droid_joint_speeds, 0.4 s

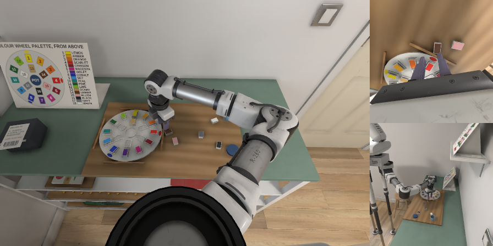R joints 54 80 -94 112 79 -89 117, 695 28 71, 1 1 -100, -84 -54 -1, 30. Torso joints 685. Base. Head -7 53. Camera 243 -9 668, 60 -7 -80, -12 -99 0

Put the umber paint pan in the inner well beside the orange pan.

[0.14, -0.11, -0.05, 0.06, -0.13, 0.01, 0.51, 0.73, 0.000, 0.000, 0.000, 0.000, 0.00, 0.00]
